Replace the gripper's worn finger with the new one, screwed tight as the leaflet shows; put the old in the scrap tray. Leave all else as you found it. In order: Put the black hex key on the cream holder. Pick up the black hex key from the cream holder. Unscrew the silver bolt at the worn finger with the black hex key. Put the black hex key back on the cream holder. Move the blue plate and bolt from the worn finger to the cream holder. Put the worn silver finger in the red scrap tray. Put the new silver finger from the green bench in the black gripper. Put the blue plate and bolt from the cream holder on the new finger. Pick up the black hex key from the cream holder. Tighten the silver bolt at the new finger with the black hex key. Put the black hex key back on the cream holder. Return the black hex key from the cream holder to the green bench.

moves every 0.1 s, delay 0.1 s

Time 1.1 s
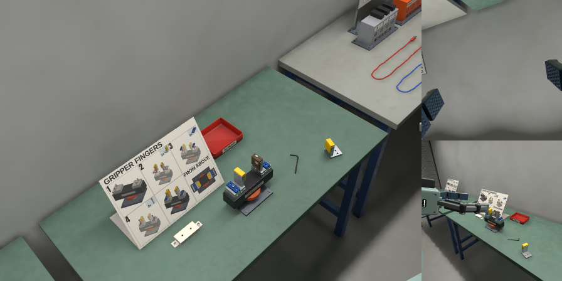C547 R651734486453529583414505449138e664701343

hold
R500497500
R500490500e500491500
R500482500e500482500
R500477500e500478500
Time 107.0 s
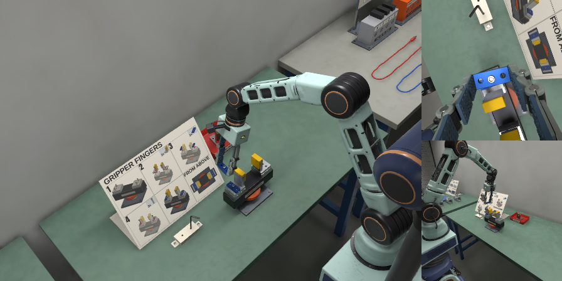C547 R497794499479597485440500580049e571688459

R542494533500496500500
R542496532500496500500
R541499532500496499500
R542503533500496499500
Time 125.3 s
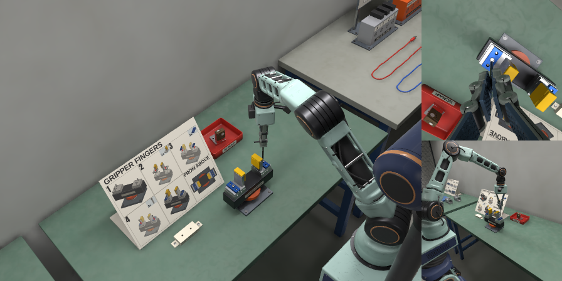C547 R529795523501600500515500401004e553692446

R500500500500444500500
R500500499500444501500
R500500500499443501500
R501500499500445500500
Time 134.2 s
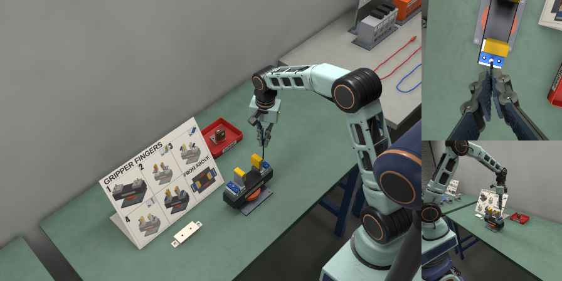C547 R529795523499600499404500527004e578687461

R500502500500496500500
hold
hold
hold
R500503500499501500500
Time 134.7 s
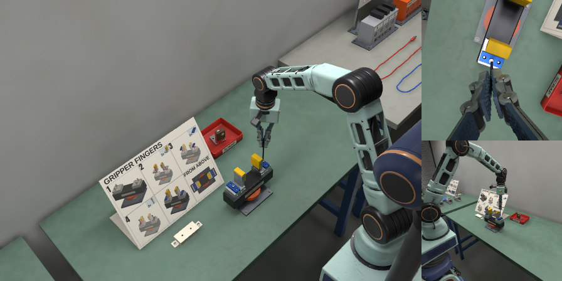C547 R529796523499600499402499520004e578687462

R500507500499501499500
R500509500
R500507500
hold
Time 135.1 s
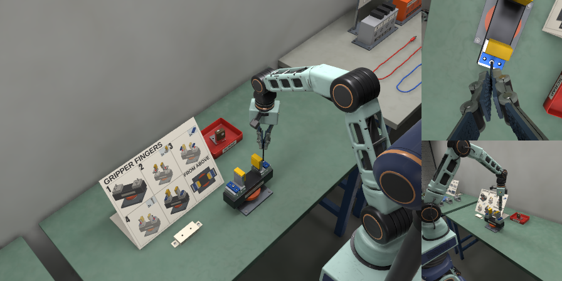C547 R529799523500600498402500521004e577688463

R500501500
hold
hold
R500500500500525500500e493499494
R500500500500549500500
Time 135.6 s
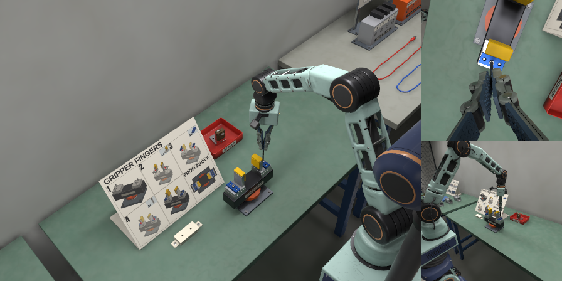C547 R529799523500600498403500525004e577688464

R500500499501558499500
R500500499501559499500
R500500500500560499500
R499500500500558499500
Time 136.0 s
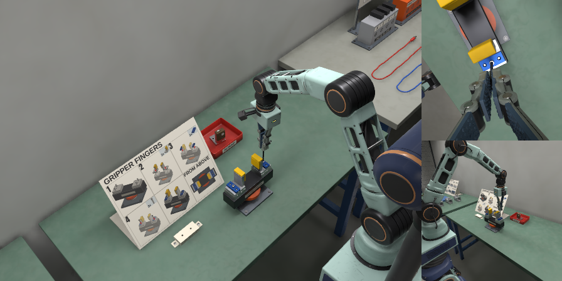C547 R529799523499600500457500590004e573687459

R499500500500558499500
R500500500500559500500
R500500500500559500500
R499500500501559499500
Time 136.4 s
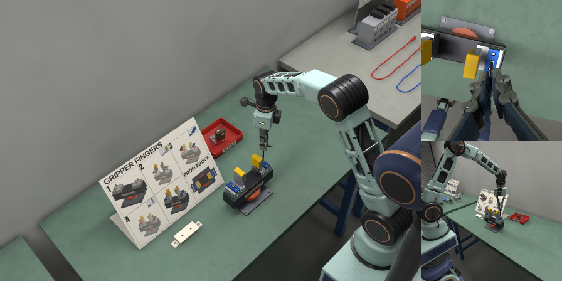C547 R529799523499600500543500591004e569688456

R499500500501559499500
R500500501501558499500
R500500501501560500500e485504490
R500500501501560500500
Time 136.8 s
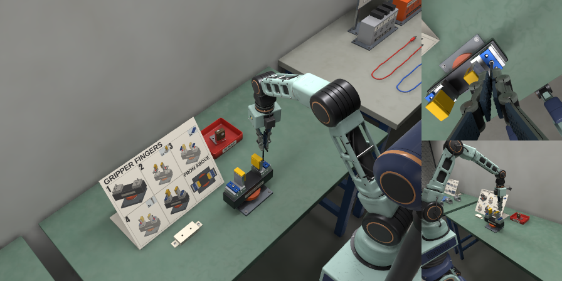C547 R529799523500600501597500525004e563688453

R500500501501559499500
R500500501501558499500
R500500501501559499500
R500500500501560499500
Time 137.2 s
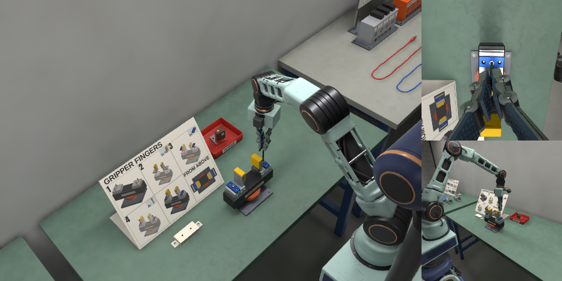C547 R529799523501600500580499440004e557691449

R500500500501559499500
R500500500501559498500e481509490
R500500500501559498500
R500500500501558498500
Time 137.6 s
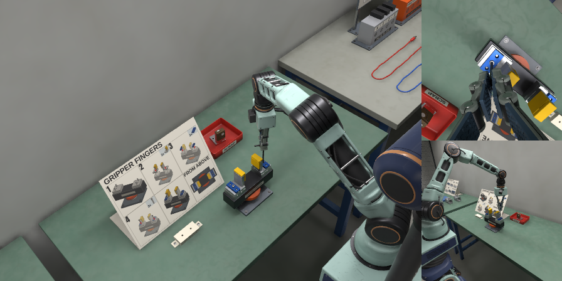C547 R529799523501600499504499400004e550694446

R500500500501559499500
R500500500501554499500
R500499501501531499500
R500497501501507499500
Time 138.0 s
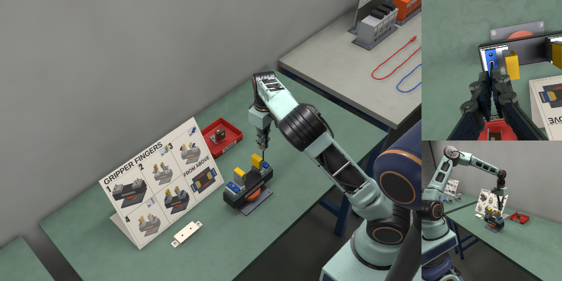C547 R529799523501600499430500429004e543698443

R500495501500495500500
R501493500500490501500
R500493499500473501500
R500493499500454500500e512491502
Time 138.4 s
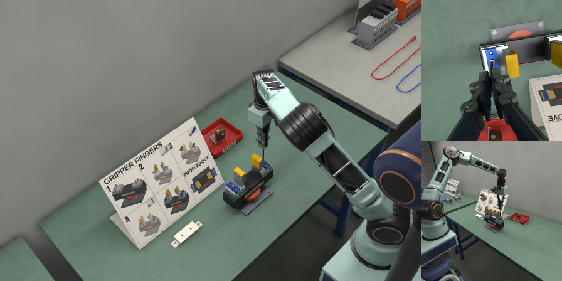C547 R529797523501600499438500421004e544698443

R500495500499446500500
R500498500499445501500
R500500500500444501500
R500500500500444501500
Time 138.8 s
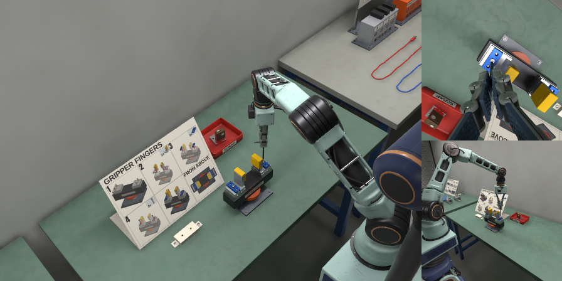C547 R529795523502600500514500401004e550694445

R500500500500444501500
R500500500499445501500
R500499499499445500500
R500500499500444500500
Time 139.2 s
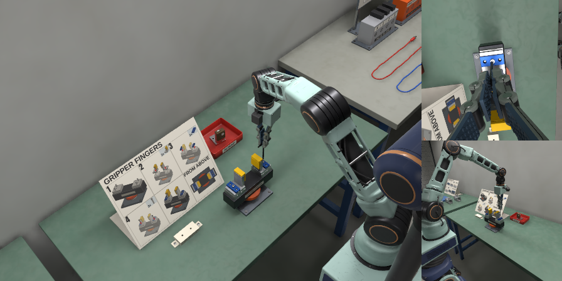C547 R529795523501600501583500445004e557690448

R500500500500444501500
R501500500499443501500
R501499500499443501500e510497506
R500500500500444501500
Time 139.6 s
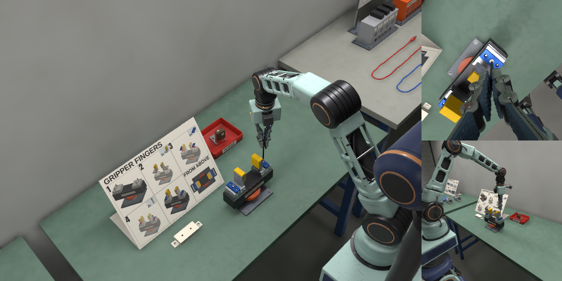C547 R529795523500600501597500526004e563688451

R500500500500443500500
R500500500500445500500
R500500500500445501500
R500500500500444501500
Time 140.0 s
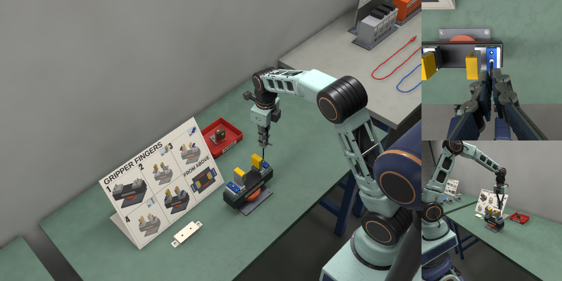C547 R529795523499600501544500590004e567687453

R500500501500443501500
R500500501499444500500
R500500500499444500500
R500500500500443501500
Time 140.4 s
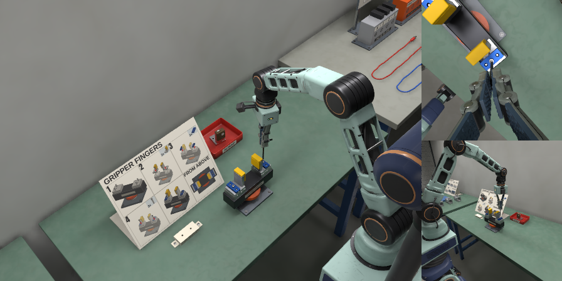C547 R529795523499600499462501593004e572687457

R500500500500443501500
R500500500500447501500
R500501500500461501500
R500501500500475500500
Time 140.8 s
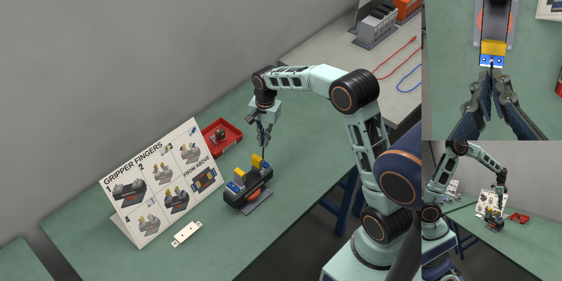C547 R529795523499600499407500536004e576687461

R500501500500488500500
hold
R500501500
hold
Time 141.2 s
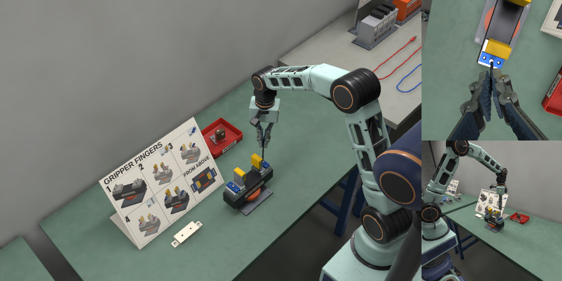C547 R529796523500600499402500521004e577687462

hold
hold
R501504500
R501508500500499499500
R501508500
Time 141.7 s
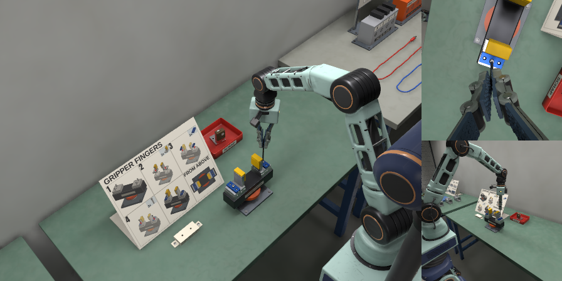C547 R529797523500600499402500521004e577688462

R500506500
R500504500
hold
hold
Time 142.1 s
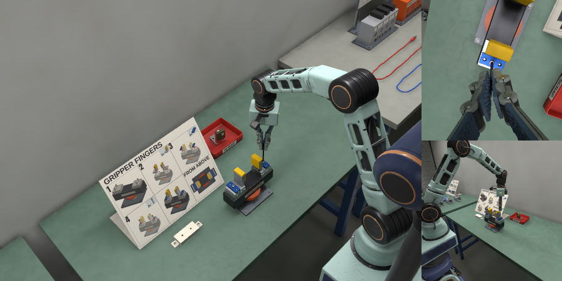C547 R529799523500600498402500520004e576688463

R501501500500525500500e493499494
R501500500500550499500
R500500499501559499500
R500500499501559499500
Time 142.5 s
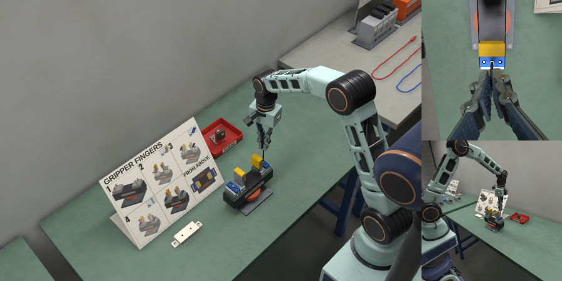C547 R529799523499600498422500563004e574688461

R500500500500559499500
R500500501500558499500
R500500500500558499500
R500500500501559499500
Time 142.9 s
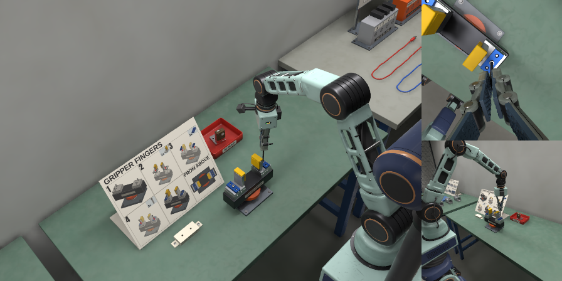C547 R529799523499600500499500600004e570688457

R500500500501560499500
R500500500501559499500
R500500501501559499500
R500500501501559499500e484504491
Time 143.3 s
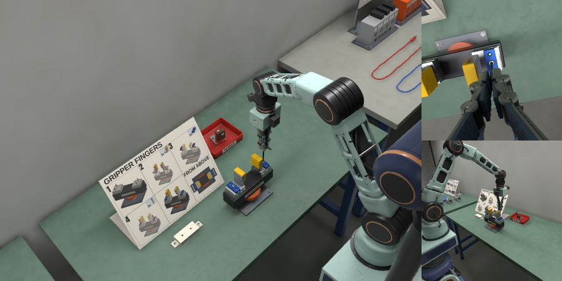C547 R529799523499600501577500564004e565688453

R500501501501560499500
R500501501501560499500
R500500501501558499500
R500500501502559499500
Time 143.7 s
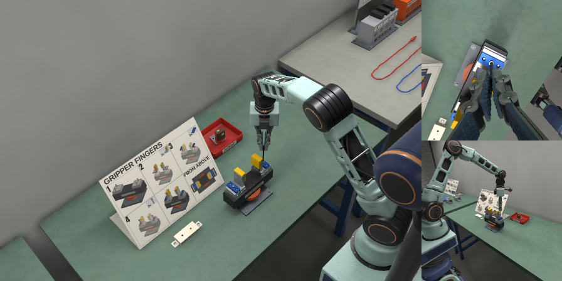C547 R529799523501600501598499480004e559690450

R500500501502559499500e482507489
R500500501502559499500
R500501501501559499500
R500501500501559499500
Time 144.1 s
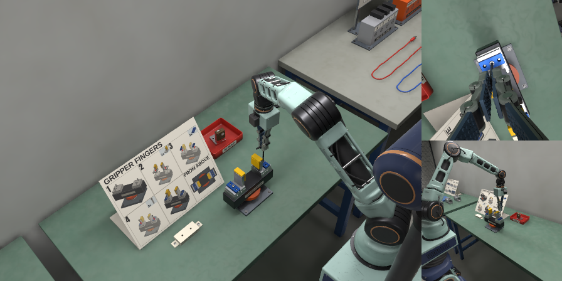C547 R529799523502600500547500412004e552693447

R500501500501560499500
R500500500501559499500
R500500500501559499500
R500500501501554499500e482514493
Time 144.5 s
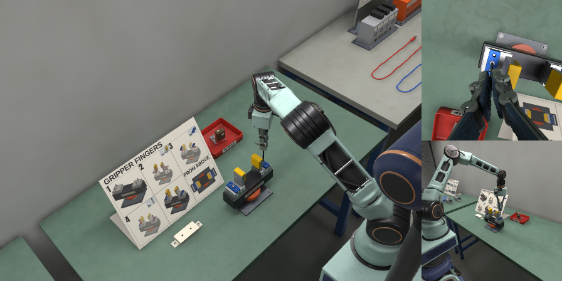C547 R529799523502600499460500408004e545697444

R500499501501531499500
R500498501501506499500
R500495501501495500500
R500493500501491500500
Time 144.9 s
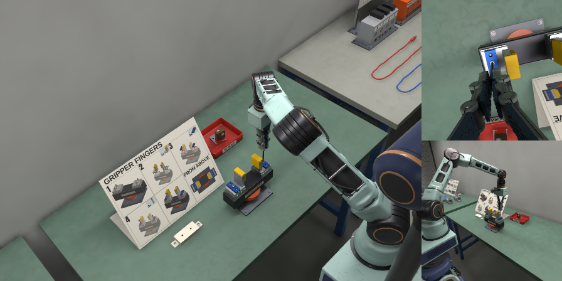C547 R529799523502600498431500428004e541701442

R500493500500473500500
R500493499499454500500
R501494500499445501500
R500498500499445501500
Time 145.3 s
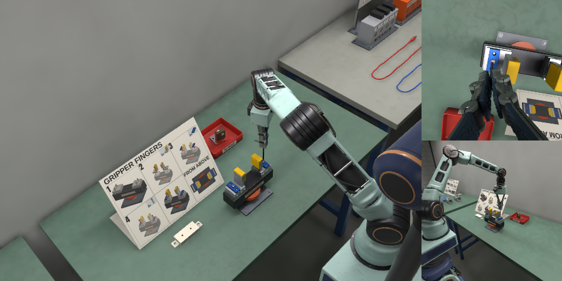C547 R529796523503600500473500404004e545697443

R499500500500445501500
R500500500500445501500
R501499499499444500500
R501500499499444500500
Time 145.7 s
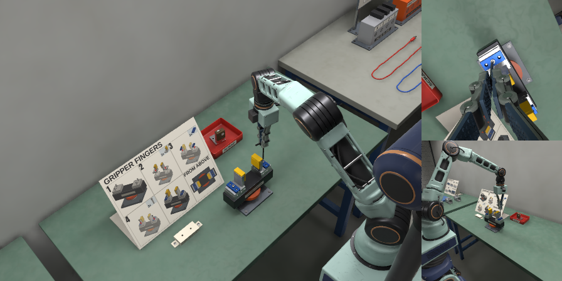C547 R529795523502600501553500416004e552692445

R499500500499444501500e513494505
R500500500499445501500
R500500500500444501500
R500500500500444501500
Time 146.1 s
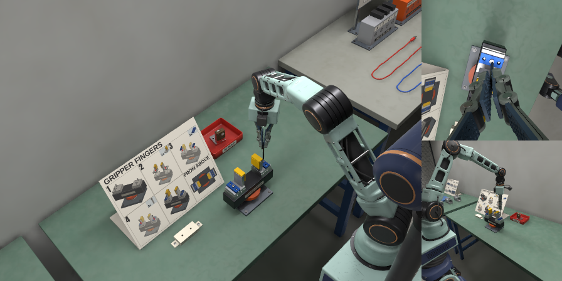C547 R529796523501600501599500485004e558689448

R500500500500445500500
R500500500500444500500
R500500500499443500500
R500499500499444501500
